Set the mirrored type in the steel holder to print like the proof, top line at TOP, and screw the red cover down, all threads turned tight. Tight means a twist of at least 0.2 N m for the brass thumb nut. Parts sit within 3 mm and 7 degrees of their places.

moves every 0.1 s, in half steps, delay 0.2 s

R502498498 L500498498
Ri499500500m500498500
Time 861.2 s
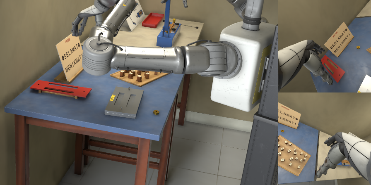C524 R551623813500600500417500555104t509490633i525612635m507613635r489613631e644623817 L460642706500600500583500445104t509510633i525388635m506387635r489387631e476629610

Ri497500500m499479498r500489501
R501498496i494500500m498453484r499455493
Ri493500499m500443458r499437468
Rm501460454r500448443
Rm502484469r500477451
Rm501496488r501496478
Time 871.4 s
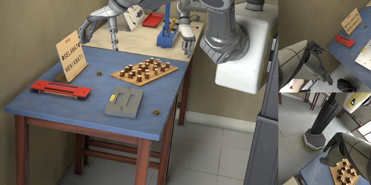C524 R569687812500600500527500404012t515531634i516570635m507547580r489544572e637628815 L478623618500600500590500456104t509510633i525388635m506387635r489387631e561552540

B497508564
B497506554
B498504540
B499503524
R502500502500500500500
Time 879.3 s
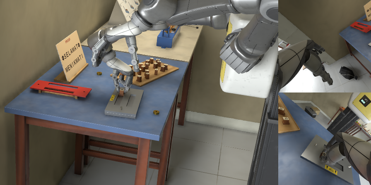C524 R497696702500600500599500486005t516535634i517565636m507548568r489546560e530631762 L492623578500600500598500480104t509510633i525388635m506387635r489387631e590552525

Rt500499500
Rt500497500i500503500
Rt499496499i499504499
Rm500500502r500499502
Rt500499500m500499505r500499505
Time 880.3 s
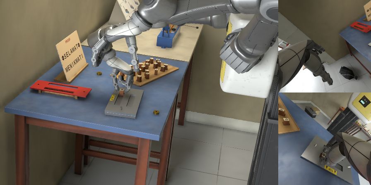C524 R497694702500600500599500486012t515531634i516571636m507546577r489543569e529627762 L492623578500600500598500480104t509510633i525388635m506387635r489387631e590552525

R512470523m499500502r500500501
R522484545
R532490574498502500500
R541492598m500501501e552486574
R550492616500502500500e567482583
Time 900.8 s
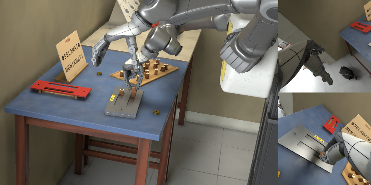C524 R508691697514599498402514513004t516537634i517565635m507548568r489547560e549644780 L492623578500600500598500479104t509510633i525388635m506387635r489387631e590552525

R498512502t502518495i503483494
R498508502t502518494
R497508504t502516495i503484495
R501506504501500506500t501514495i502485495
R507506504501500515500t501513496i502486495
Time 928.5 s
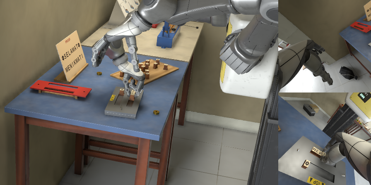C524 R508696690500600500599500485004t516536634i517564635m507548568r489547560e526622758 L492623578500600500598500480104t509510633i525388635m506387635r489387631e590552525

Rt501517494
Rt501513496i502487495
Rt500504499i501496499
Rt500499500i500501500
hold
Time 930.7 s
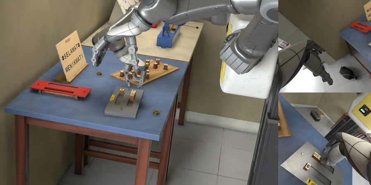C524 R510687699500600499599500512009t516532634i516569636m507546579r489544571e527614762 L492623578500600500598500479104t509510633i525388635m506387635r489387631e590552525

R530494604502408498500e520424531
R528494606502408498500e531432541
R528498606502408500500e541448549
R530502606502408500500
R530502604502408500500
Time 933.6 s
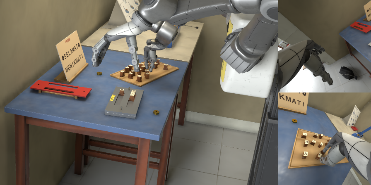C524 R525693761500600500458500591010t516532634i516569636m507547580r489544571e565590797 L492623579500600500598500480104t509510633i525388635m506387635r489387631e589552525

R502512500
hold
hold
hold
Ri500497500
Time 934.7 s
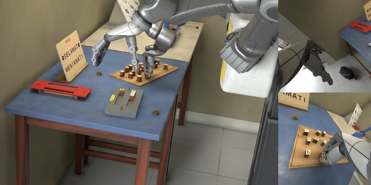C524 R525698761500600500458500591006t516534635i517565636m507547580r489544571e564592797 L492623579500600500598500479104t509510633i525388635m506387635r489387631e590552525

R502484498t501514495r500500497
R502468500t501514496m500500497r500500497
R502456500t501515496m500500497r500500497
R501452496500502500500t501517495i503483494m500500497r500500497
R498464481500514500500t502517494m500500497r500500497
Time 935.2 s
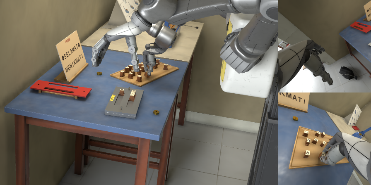C524 R525694761500600500458500591004t516535634i517563635m507547576r489544567e566589798 L492623579500600500598500479104t509510633i525388635m506387635r489387631e590552525

R493480464500530502500t501516495i503484494m500500497r500501497
R486488440500550502500t501515496i502485495m500500497r500501497
R481488421500566502500t501514496i502486495m500500497
R479488404499578504500t501514496m500500497r500501498e393536421
R479490394499586506500t501513496i502487495m500501498e400540417
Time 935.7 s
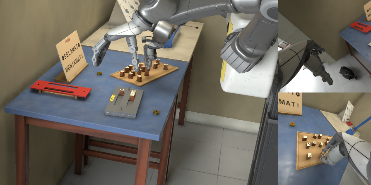C524 R523687751498600500483500599004t516535634i517563636m507547571r489545562e553591789 L492623579500600500598500480104t509510633i525388635m506387635r489387631e589552525

R477492389497590505500t501512497i502488496m500501498r499502499e410526408
R477496389495590505500t501511497i502489497e427522416
R475498391494590507500t501511497e443530427
R475502391493590507500t501511497i502489496
R475504393490590508500t500510497i501490496
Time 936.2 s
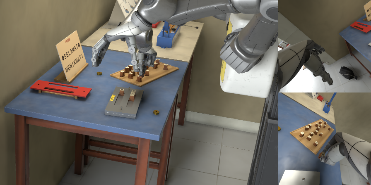C524 R516685724493600502558503582005t516535634i517563636m507548568r489547560e531598768 L492623578500600500598500479104t509510633i525388635m506387635r489387631e590552525

R476508395490590508500t500509498i501491497
R479508400490586508500t500509497
R481510411488576508500t501512497i502489497
R486510430491560506500t501512497
R489510451493542505500t501511497
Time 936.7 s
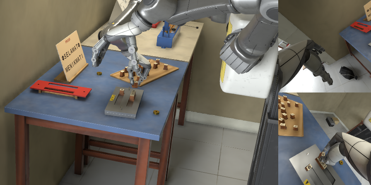C524 R510686696488599503598511516005t516535634i517563636m507548568r488547560e525609757 L492623578500600500598500480104t509510633i525388635m506387635r489387631e590552525

R493504472493526503500t500510497
R498502487495512503500t500509498i501490497
Rt500508498i501491497
R502500500t500507498i501492497m500500501r500499501
Rt500507498i501493498m500500502
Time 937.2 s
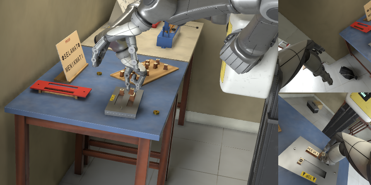C524 R507688686486599502598514488005t516535635i517563636m507548568r488547560e524612756 L492623578500600500598500480104t509510633i525388635m506387635r489387631e590552525

Rt500507498r501499502
R502500500498502500500t500510497i501491497
R502508500498504500500t500509498r500501500
R504516499500506500500t500509498m500500499
R504520499t501510497i502490497r500501499
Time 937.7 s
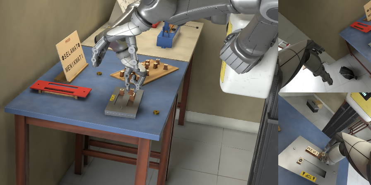C524 R507688686487599501598513487005t516535634i517563636m507548569r489546562e524613757 L492623578500600500598500480104t509510633i525388635m506387635r489387631e590552525

R504520503t501511497r500500499
R505516503t500510497
R506512501t500509497r500500499
R508508502t500509498
R506506501t500510498
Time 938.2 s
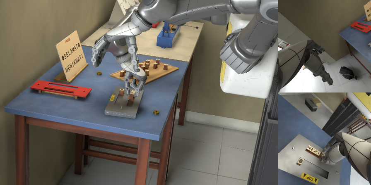C524 R508693686487599502598513485005t516535634i518563636m507548568r489547561e524616756 L492623578500600500598500480104t509510633i525388635m506387635r489387631e590552525

R501506504499500494500t500511497i501489496
R497504505497500485500t500511497
R495504505496500481500t500510497i501491497
R495504503495500483500t500509497
R498504502498500489500t500509497
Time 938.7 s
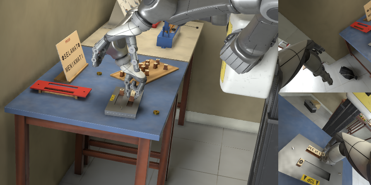C524 R508695686494600501599506484005t516535635i517563636m507548568r489547560e524619755 L492623578500600500598500480104t509510633i525388635m506387635r489387631e590552525

Rt500510497
Rt501513496i502489496
R504498501t501514496i502487496
Rt501511497i502490497
Rt500503499i500497499
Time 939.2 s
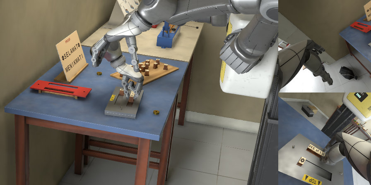C524 R507696686500600500599500484005t516535634i517563635m507548568r489547560e524621754 L492623578500600500598500479104t509510633i525388635m506387635r489387631e590552525

R502498502t500499500i500501500
hold
Rt500499500i500501500
Rt500499500
Rt499497500i499503500
Rt499496500i499506500m500500502r500499503
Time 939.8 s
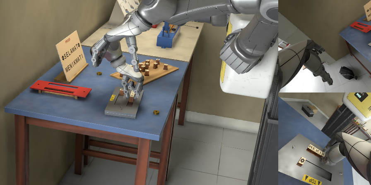C524 R507696686500600500599500484008t516533634i517565636m507548568r489547560e524621754 L492623578500600500598500480104t509510633i525388635m506387635r489387631e590552525

Rm500497505r500499506
Rt500499500m499499507r500499506
R502496500t500501500m499500504r500499506
R502488500m500500502r500498505
R502476500m500500502
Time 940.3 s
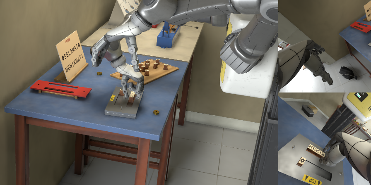C524 R507696686500600500599500484014t515529634i516572636m507547575r489545567e524621754 L492623578500600500598500479104t509510633i525388635m506387635r489387631e590552525

R502464502r500499502
R503458507502498500500m500500502
R507470524500490500500m500500502
R511484547500482500500m500500502
R515492577500470500500m500500502
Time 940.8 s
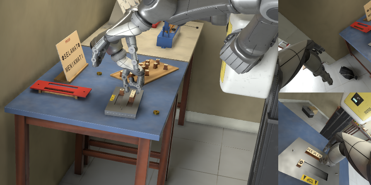C524 R508688688500600500599500487013t515530634i516572636m507546577r489543571e524616756 L492623578500600500598500479104t509510633i525388635m506387635r489387631e590552525

R521492600500460500500m500500502e525470548
R525492621500454500500m500501502
R526492632502448498500
R525494638502446498500
R525496638502444498500
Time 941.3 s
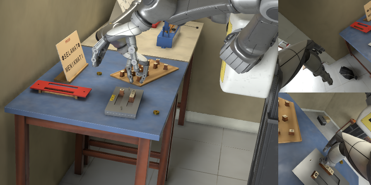C524 R512686715500600499597501523013t515530634i516572636m507547580r489543571e532608770 L492623578500600500598500479104t509510633i525388635m506387635r489387631e590552525

R525498638502446500500
R527498638502446500500
R527500638502444500500e571460561
R525502638502444500500e574460556
R525504638502446498500
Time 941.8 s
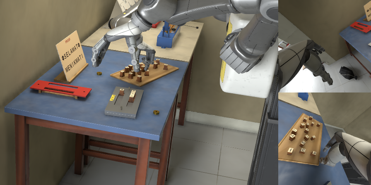C524 R519686751499600499574501567013t515530634i516572636m507547580r489543571e550599788 L492623579500600500598500479104t509510633i525388635m506387635r489387631e590552525

R525506638502446500500
R525506629502448500500
R523506617502454500500
R519506589504464501500
R514504564504474501500
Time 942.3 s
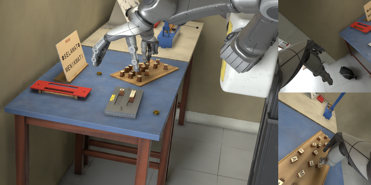C524 R524688784500600499536501593013t515530634i516572636m507547580r489543571e574592802 L492623579500600500598500479104t509510633i525388635m506387635r489387631e590552525

R507502536502484500500
R505502517
R503500507500498502500
hold
hold
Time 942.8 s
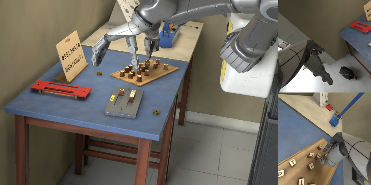C524 R526689794500600500524500597013t515530634i516572636m507547580r489543571e582591805 L492623579500600500598500479104t509510633i525388635m506387635r489387631e589552525

hold
R500516502
R499532504
R499540504
R499538504502498500500e475516493
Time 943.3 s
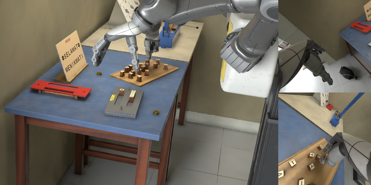C524 R526692795500600499524501597013t515530634i516572636m507547580r489543571e580592805 L492623579500600500598500479104t509510633i525388635m506387635r489387631e589552525

R500526502
R502510500500500500500
R502502498
hold
hold
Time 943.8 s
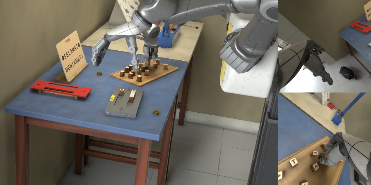C524 R526698795500600500523500597013t515530634i516572636m507547580r489543571e577595804 L492623579500600500598500479104t509510633i525388635m506387635r489387631e590552525

hold
Rt501504500i501494500
Rt501505500i501493500
R500498498t501505500i501493500
Rt501505500
Rt500503499i500494498
Rt501509497i502488496m500500497r500500498
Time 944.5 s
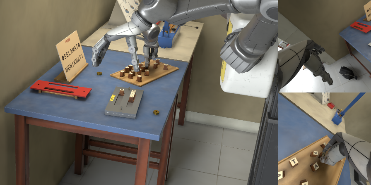C524 R525698795500600500523500597006t516534635i517565636m507547580r489543571e577595804 L492623579500600500598500480104t509510633i525388635m506387635r489387631e590552525

R502490500t501514495i502484494r500500497
R502476498t501514495i502487495m500500496r500500497
R502460498t501515495i502486495m500500497r500500497
R502452498t502517495i503484494m500500497r500500497
R500458488500504500500t501518494i503483493m500500497r500500497
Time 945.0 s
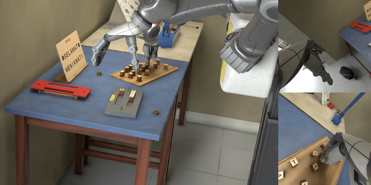C524 R525695795500600500523500597004t516535634i517563635m507547576r489543568e579593804 L492623579500600500598500479104t509510633i525388635m506387635r489387631e590552525

R497472467500512502500t501518494m500500497r500501497
R491486435500524502500t502518494m500500497r500501497
R486490407502534502500t501518494i503483494m500500497r500501497
R481488384502544502500t501518494m500500497
R480488367499550504500t501518494m500500497r500501498e402522452
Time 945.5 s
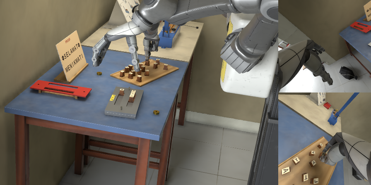C524 R524687786499600500535501594004t516535634i517563635m507548572r489544563e572592801 L492623579500600500598500480104t509510633i525388635m506387635r489387631e589552525

R479490359497552505500t501518494m500501497e401526443
R478492355497554505500t501518494r500502499e404530438
R478494355497554505500t501517494e409534433
R478498357495554505500t501517495e418536430
R478500357495554505500t501517495
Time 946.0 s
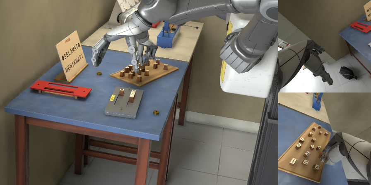C524 R518685750494600502573503569004t516536634i517563635m507549568r489546560e548599787 L492623579500600500598500480104t509510633i525388635m506387635r489387631e590552525

R478502357495554505500t501517495i503483494
R480504355493554507500t501516495i502484494
R480506357493554507500t501515495
R479508363493552507500t501515495i502485494
R481510374493548507500t501514496i503486495
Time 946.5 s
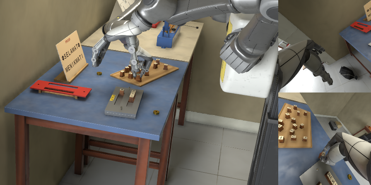C524 R512685713490599503596509527004t516536634i517563635m507549567r489547560e531608768 L492623578500600500598500480104t509510633i525388635m506387635r489387631e590552525

R485510393493540507500t501514495
R490508420493530505500t501515495
R494506448493522503500t501515495
R497504475495512503500t501516495i501484494
R500502490t501517495
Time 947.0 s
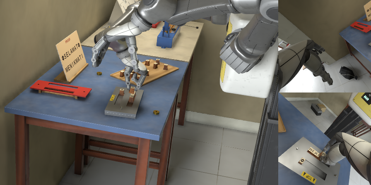C524 R507688685487599503599513491004t516536634i518563635m507549567r489547560e524615754 L492623578500600500598500480104t509510633i525388635m506387635r489387631e590552525

Rt501517494
Rt502517494
Rt502517494i503484494
Rt501517495
Rt501517495i503483494
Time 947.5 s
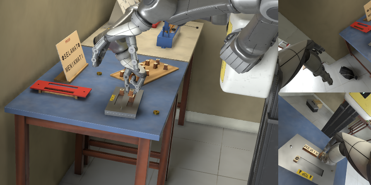C524 R507688682486599502598514488004t516536634i517563635m507549567r489547560e523615754 L492623578500600500598500480104t509510633i525388635m506387635r489387631e590552525

Rt501517494
R502498502t501517494
Rt501516495i502484494e500494500
Rt501515495
Rt501515495i503485494
